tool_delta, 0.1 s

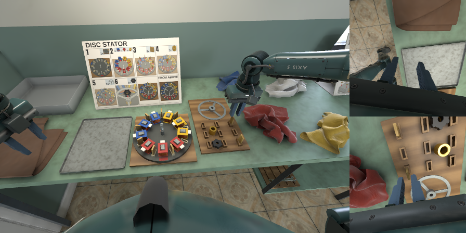R 242 425 430, 0 100 0, -100 0 -10, 16. L -401 361 242, 0 100 1, 26 -1 96, 41. Base. Camera 508, 0 72 69, 100 0 0

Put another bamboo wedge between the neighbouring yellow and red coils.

R500500504500501500500 L500500500 B500500500
